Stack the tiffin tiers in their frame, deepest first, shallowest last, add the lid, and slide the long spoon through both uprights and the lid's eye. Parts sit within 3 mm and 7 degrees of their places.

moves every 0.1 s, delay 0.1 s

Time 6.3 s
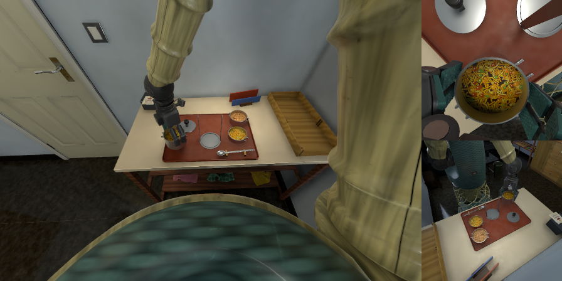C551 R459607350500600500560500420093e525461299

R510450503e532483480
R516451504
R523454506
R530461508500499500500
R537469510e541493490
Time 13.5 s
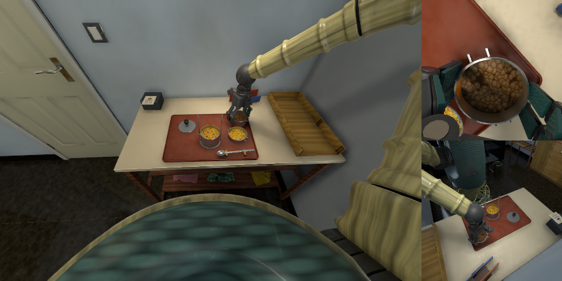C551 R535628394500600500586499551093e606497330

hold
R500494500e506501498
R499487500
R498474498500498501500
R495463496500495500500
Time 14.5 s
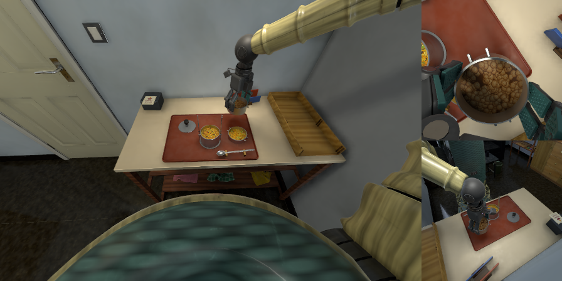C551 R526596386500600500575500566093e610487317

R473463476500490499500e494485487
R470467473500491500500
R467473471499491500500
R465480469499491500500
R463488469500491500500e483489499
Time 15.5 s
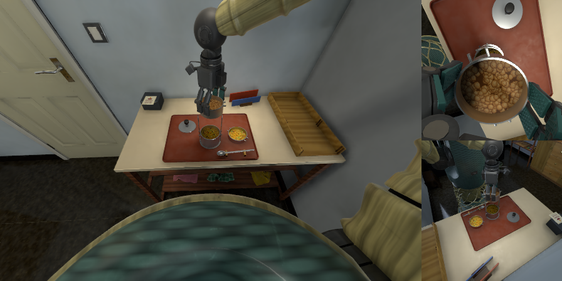C551 R498583360501600501554499584093e597475313

R499501499500499500500
hold
R500500500500500500500
hold
R499504500
R499509500
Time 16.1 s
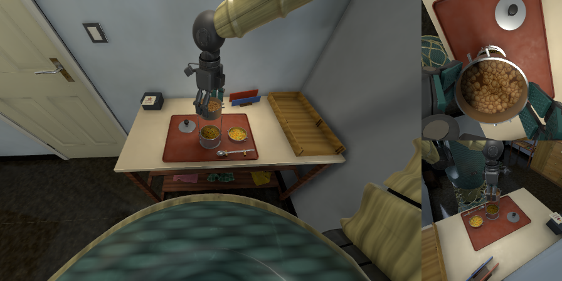C551 R497584360500600500554499584093e596476313

R500518500
R500527500e494507511
R500534500e492509515
R500537500e489509516
R499536499e489509516
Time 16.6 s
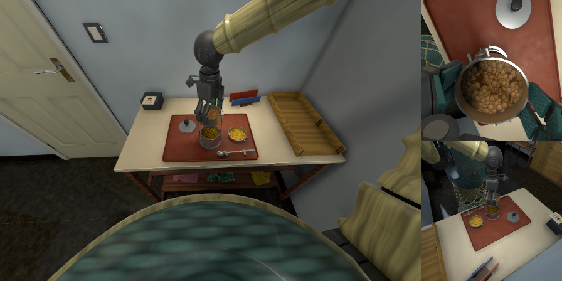C551 R497598360500600500554500584093e592479320

R499533499e489509515
R500525500e491507511
R500517499e494505507
R500509499
R500505500500500500518
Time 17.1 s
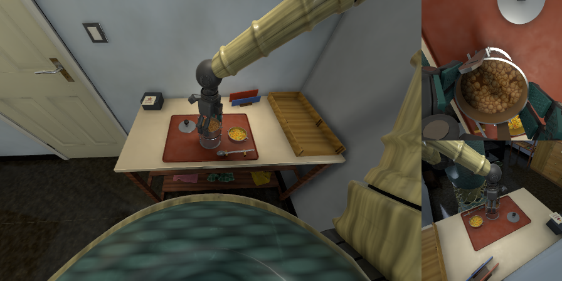C551 R497612360500600500554500584093e587483326

R500502500
hold
hold
hold
hold
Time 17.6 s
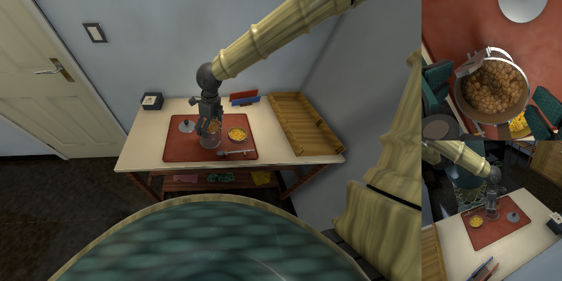C551 R497613360500600500554500584111e587483326

R500494500
R500487500
R502475500
R506465501500501500500e517491483
R513458502500502500500e525492478
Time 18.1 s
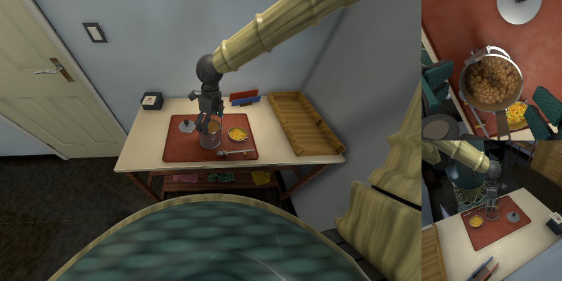C551 R498603360500600500554500584111e592480321

R520457503500502500500e530493475
R530464504500503500500e535497475
R538475507e538502478
R543495508499502500500e536508484
R543513508499503499500e532513491
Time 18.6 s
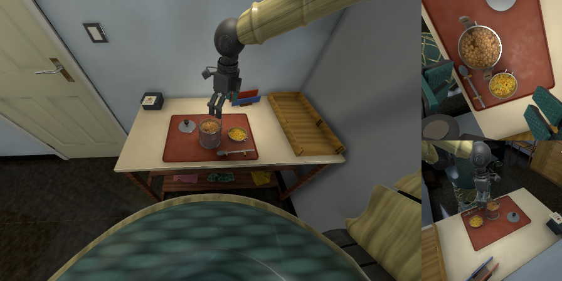C551 R516588363499600500558500582111e611480308

R537530506
R529540504500502499500
R520546503500503500500
R513547503e501515517
R508545501500502499500e496514520
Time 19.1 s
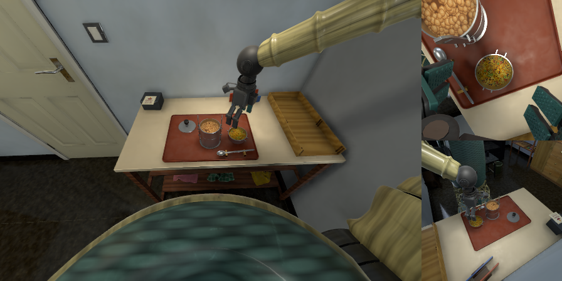C551 R530609365500600500561501579111e618488312

R504539500e493511518
R502528500501501500500
R501516500
R500507499500501500500
R499502500
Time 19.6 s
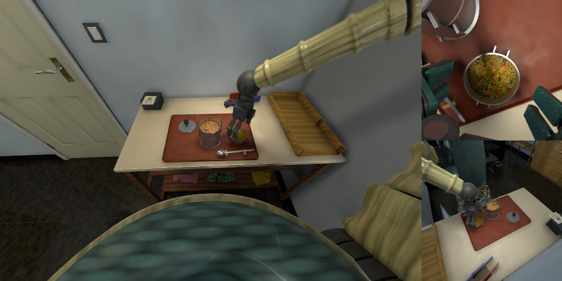C551 R531622365500600500563500578111e615492319

hold
hold
R500506500
R500513500
R500518500
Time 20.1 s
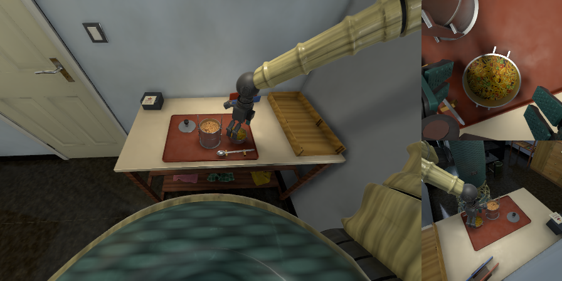C551 R531625365500600500563500578111e614492320

R500518499e496507510
R500512499e499506507
R500505500
R500502500
hold
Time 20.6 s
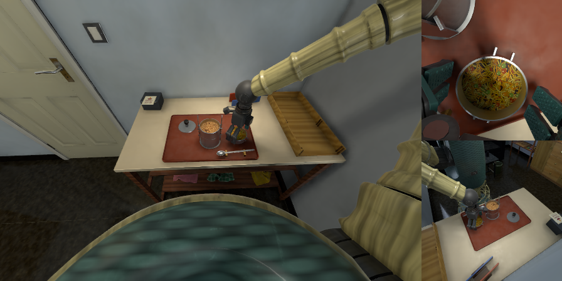C551 R531631365500600500563500578111e613495323

hold
R499499500500500500468
hold
hold
hold
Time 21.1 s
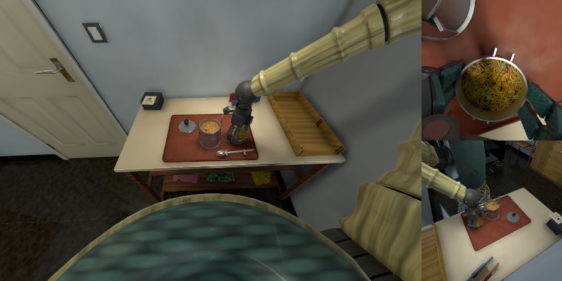C551 R531631365500600500563500578092e613495323

hold
hold
R500495500
R500487500
R500475499
R500465499e512490481
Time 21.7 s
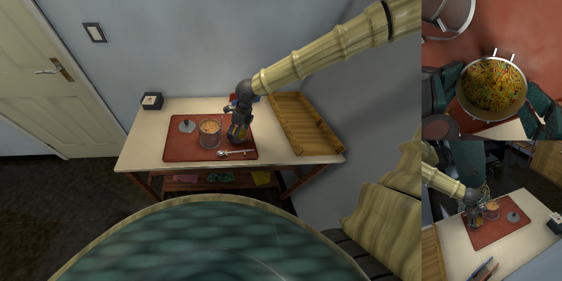C551 R531625365500600500563500578092e614492320

R499459500e513490479
R499458501500499500500e511489479
R499456500500497500500e511489479
R497454500500493500500e510491481
R492453499500487500500e507493485
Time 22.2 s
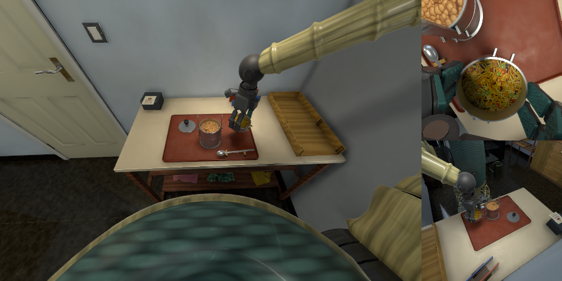C551 R531604365500600500560500580092e621487308

R485454498500481500500e503494490
R474459496500479500500e493494499
R464467494500479500500e483493507
R455481493499479499500e474494516
R452493493499479500500e469497522
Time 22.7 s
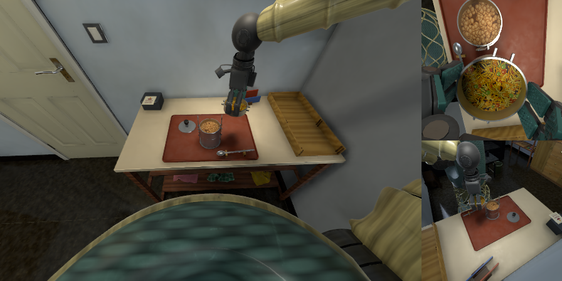C551 R515582363501600500524500597092e615483309

R455505493500481501500e469500524
R461510493500483501500e473502522
R472510495500488501500e480504517
R484508498500493501500
R494504499
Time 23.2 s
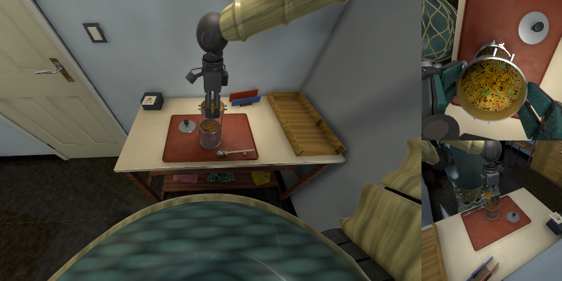C551 R498585360500600499498501600092e602483319

hold
hold
hold
R500503500500499500500
R499508500
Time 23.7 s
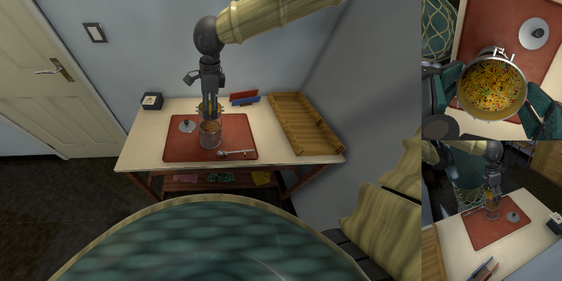C551 R497587360500600500496500600092e602484320

R499517500
R500524500501500499500
R501529500e494508511
R500529499500500500500
R500524500
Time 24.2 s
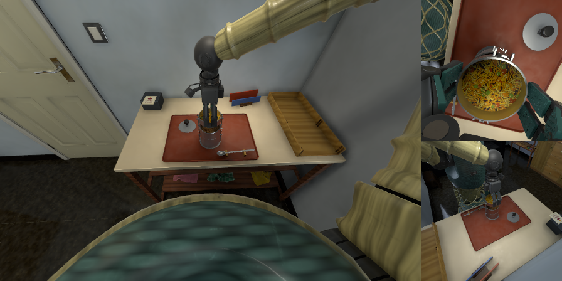C551 R497600360500600500496500600092e598487325

R500515500
R499508499
R500504500500500500519
R500502500
R500500500
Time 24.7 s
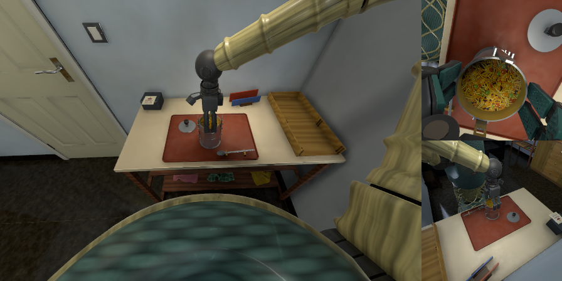C551 R497605360500600500496500600111e597488327

hold
hold
hold
R500493500
R498485501
R491474506e499495496
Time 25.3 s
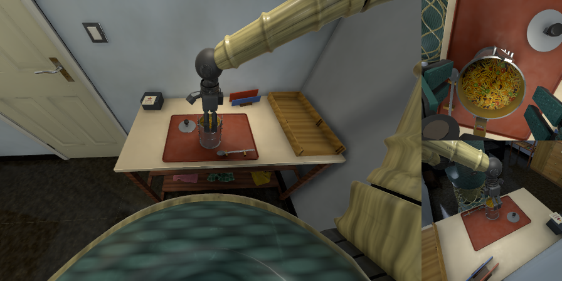C551 R497602360500600500496500600111e597487326

R481469514500501500500e491495500
R470474523e476496508
R461484529500501500500e464500515
R457498532e458507522
R458511532500501500500e457513525
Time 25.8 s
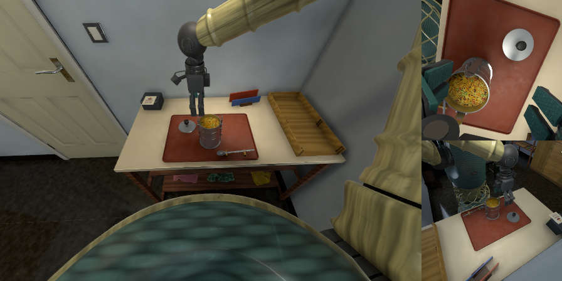C551 R480591373500600499497501600111e584487331

R464527528e459517525
R470539523501501501460e464521524
R480544515501501501460e473521521
R489544509501501500460e481519517
R495534503501501500462e489514512
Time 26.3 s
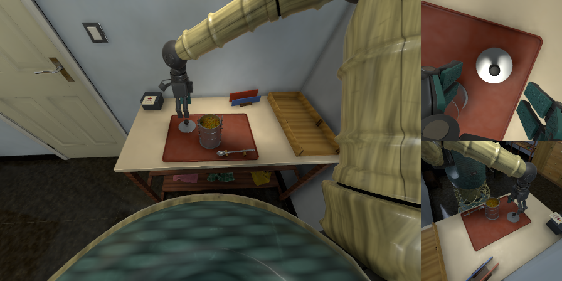C551 R466610383501600499499501600068e566498344

R499522501
R500509500
hold
R500500500
hold
R500501500
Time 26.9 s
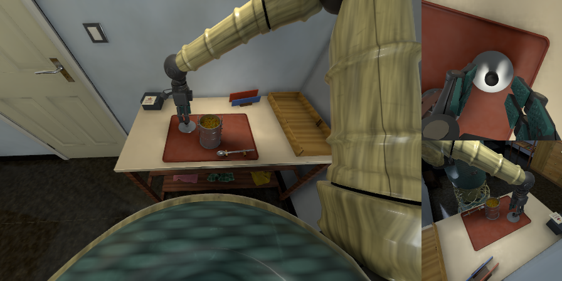C551 R466616384500600500500500600055e564500346

R500507499
R500514499500499500500
R500519500
R501520500
R501514500
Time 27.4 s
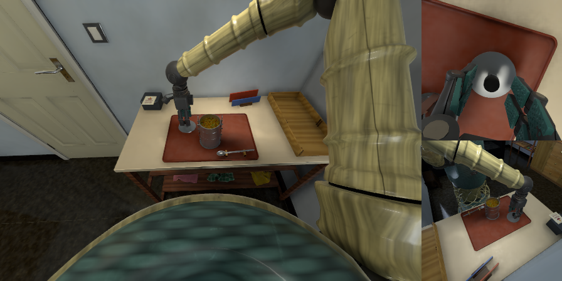C551 R466624384500600499499501600055e562503348

R500506500
hold
hold
R499500499500500500460
R499500499500500500460
R500500500500500500460
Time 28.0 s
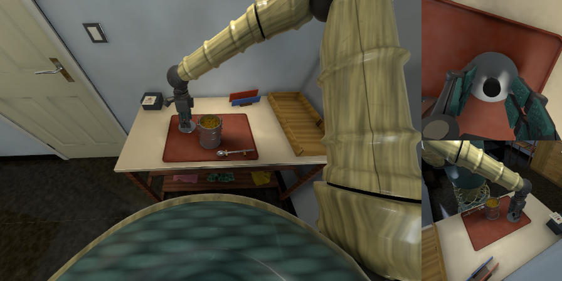C551 R466625383500600500499500600044e562504348

R500500500500500500466
hold
hold
R500500500
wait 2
R500493500e504499499
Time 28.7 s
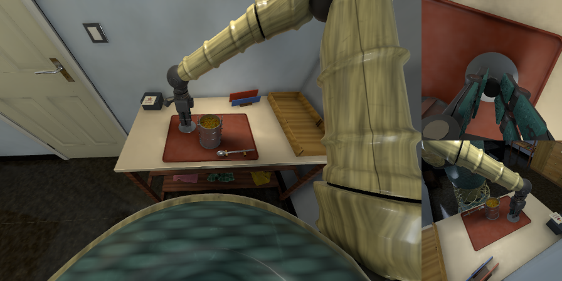C551 R466625384500600500499500600022e562504348

R500485500e507496496
R501471499500499500500e510489492
R502459498500497500500e513483488
R504450497500496500500e516480485
R507448494500496500500e518480483
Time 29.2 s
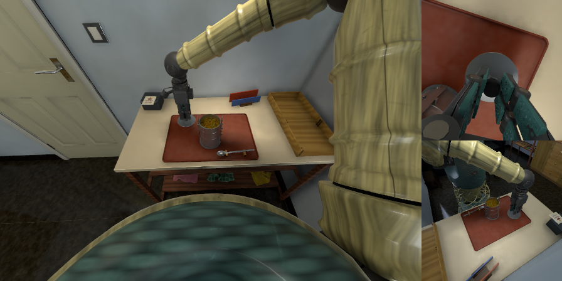C551 R467608383500600500495500600022e568497343

R511448492500496500500e522480481
R515449488500495500500e525481480
R522454483500495500500e530483478
R528460479499495499500e534484477
R534471474499495499500e539488476
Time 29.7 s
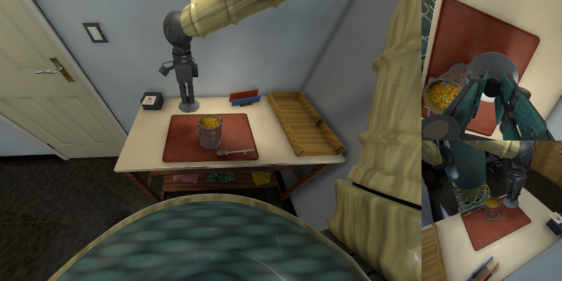C551 R477582375500600500486500599022e583487331

R538482471499496500500e542492476
R539495470499496500500e541497478
R535504473499496499500e536501483
R525508481499497499500
R514507489
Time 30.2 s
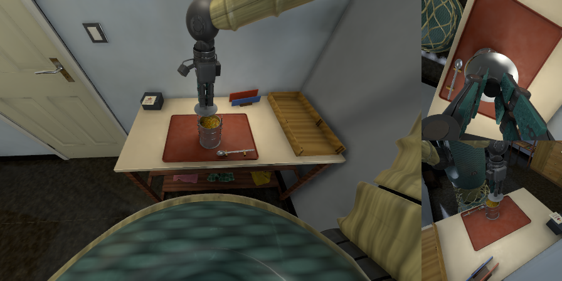C551 R495579361500600500479500598022e603485321

R506504495
hold
hold
hold
R500504500501500500500
R500510499
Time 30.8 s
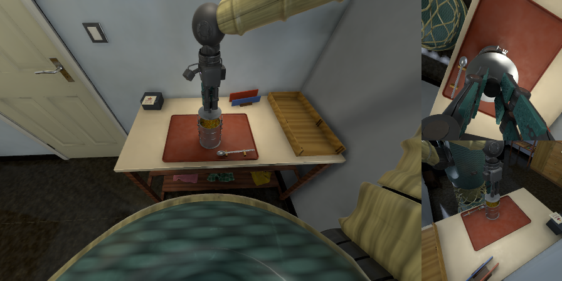C551 R497581360500600500479500598022e604485320

R500518499
R500524500
R500521500e498508509
R500515500
R500508500
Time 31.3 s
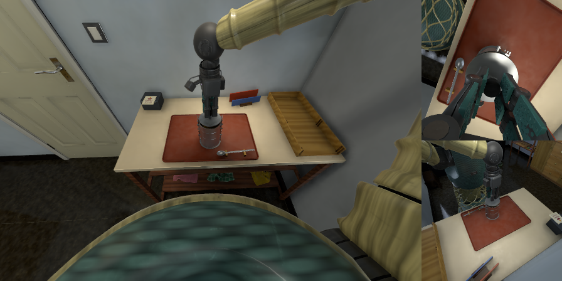C551 R497591360500600500479500598022e603488324

R499504499500499500520
hold
R500501500
hold
hold
